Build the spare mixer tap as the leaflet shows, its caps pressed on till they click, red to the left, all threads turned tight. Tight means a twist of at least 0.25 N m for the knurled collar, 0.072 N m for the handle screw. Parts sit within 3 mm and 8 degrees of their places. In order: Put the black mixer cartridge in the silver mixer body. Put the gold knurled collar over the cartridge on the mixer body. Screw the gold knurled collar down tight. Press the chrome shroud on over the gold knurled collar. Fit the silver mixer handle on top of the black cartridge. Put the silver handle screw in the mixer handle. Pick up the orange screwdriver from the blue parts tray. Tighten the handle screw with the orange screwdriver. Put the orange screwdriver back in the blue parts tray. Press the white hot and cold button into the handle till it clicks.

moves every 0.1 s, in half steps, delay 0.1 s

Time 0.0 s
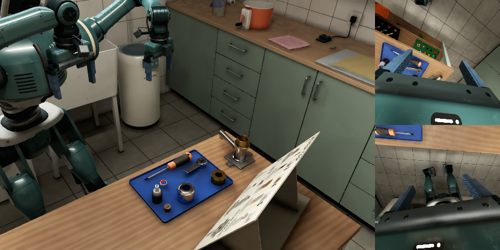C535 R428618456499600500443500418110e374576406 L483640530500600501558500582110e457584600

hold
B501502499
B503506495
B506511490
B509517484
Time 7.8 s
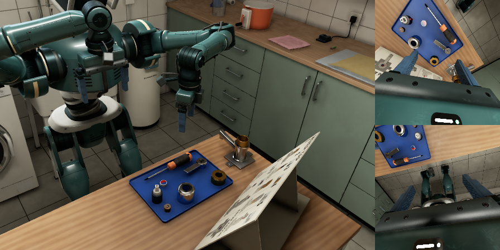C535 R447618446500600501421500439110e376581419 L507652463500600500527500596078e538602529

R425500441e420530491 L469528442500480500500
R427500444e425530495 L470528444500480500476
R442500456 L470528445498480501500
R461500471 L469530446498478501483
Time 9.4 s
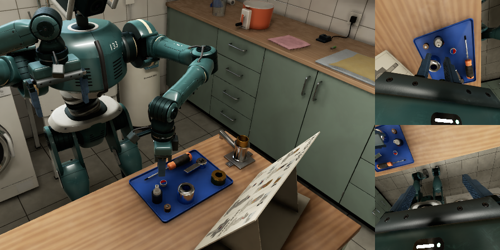C535 R427618431500600501421500438110e358588418 L489677434500600500491500600030e522613502

L486560499
L493542499500502500500
L497522499
hold
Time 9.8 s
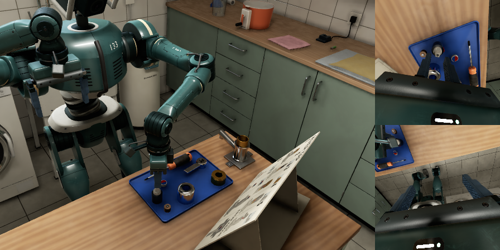C535 R427618431500600501421500438110e358588418 L487686434500600500493500600030e521618500

hold
hold
L498504501498516501500
L498510501498528501500
L498522501500522500500
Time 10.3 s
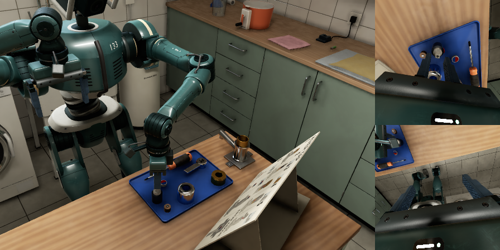C535 R427618431500600501421500438110e358588418 L487687434500600500500500600030e521619501

L500530500499512498500
L500528500
L500520500500500500500
L500510500
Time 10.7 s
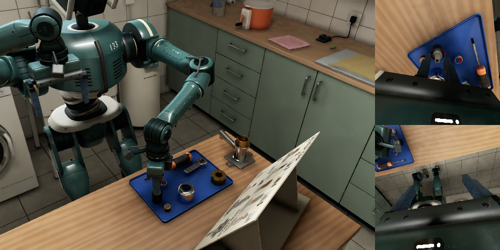C535 R427618431500600501421500438110e358588418 L487692434500600499508501600030e520622500

hold
hold
L500500500500500500470
hold
hold
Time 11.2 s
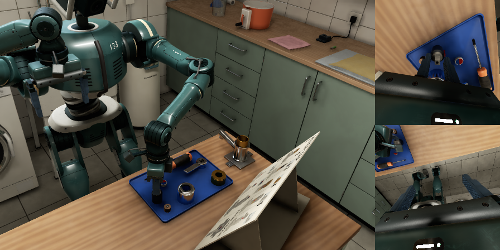C535 R427618431500600501421500438110e358588418 L487693434500600500508500600024e520622500

hold
hold
hold
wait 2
L504472503500498500500
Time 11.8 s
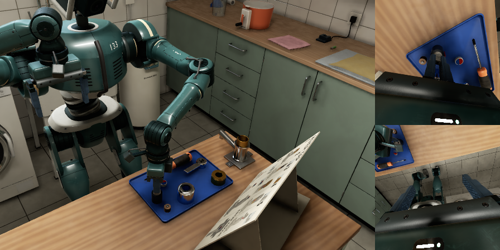C535 R427618431500600501421500438110e358588418 L487693434500600500508500600011e520622500

L514444509500494500500
L538424525500486500500
L561420545501480502500
L578426556501476502500
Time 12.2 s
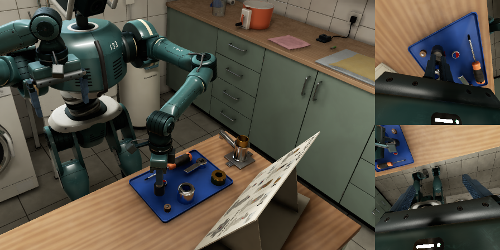C535 R427618431500600501421500438110e358588418 L492681438500600499501501600011e527614507

L588440562502474499500e551464577
L594452565502474499500e547470582
L595458567500474500500e543478588
L597464570500476500500e537486585
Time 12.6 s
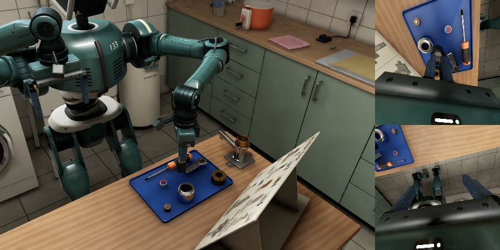C535 R427618431500600501421500438110e358589418 L511669451500600500482500598011e537608525

L599470569500476500500e531490586
L602474570502474499500
L600478571502474499500
L602482570500474500500
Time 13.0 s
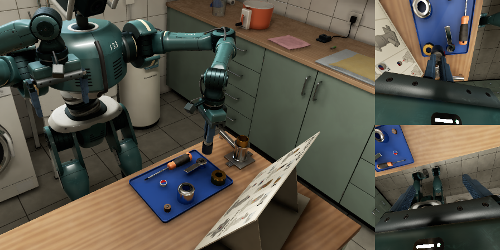C535 R427618431500600501421500438110e358588418 L532662466500600500464500593011e543607543

L602486570500474500500
L602490570502474499500
L595494567502476499500
L574498553500482500500e500500541
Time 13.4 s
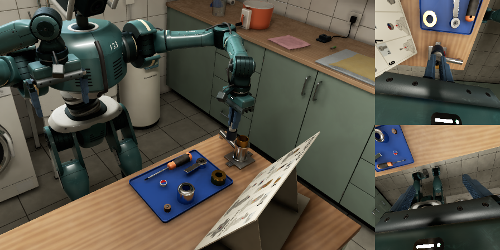C535 R427618431500600501421500438110e358588418 L554660481500600500446500584011e544609557

L552502538500488500500
L526502518500494500500
L509500504
hold
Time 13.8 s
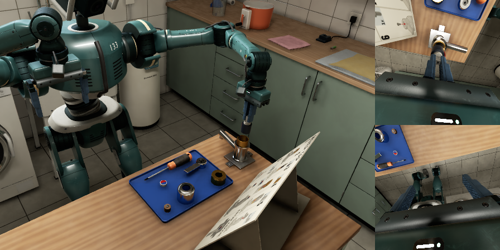C535 R427618431500600501421500438110e358589418 L563660488499600500440500580011e544609561

hold
L498500501
hold
L500502500
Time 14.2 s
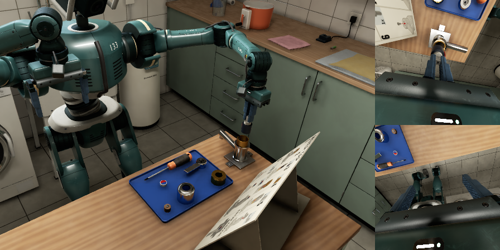C535 R427618431500600501421500438110e358589418 L563660488500600500440500580011e544609561

L497518504
L495536507
L496546509
L499546507
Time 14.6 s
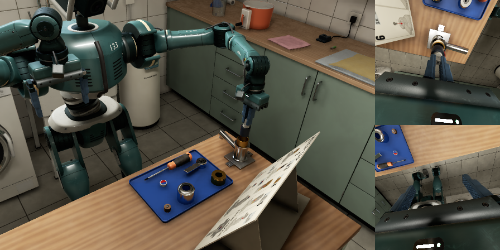C535 R427618431500600501421500438110e358589418 L562666489500600500440500580011e544611562

L499542503
L498534501
L500526500
L500516500
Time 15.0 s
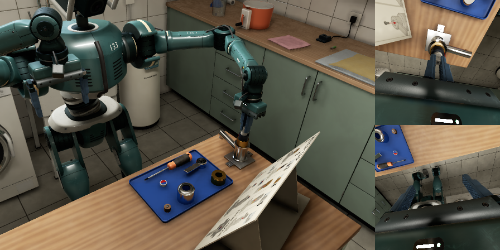C535 R427618431500600501421500438110e358589418 L562674489499600499440500580011e544614563

L500508500
hold
hold
L501506502500500500520
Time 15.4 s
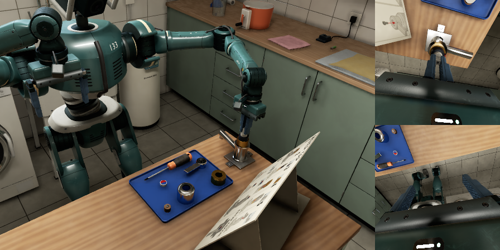C535 R427618431500600501421500438110e358589418 L562674489500600500440500580011e544614563

hold
hold
hold
hold
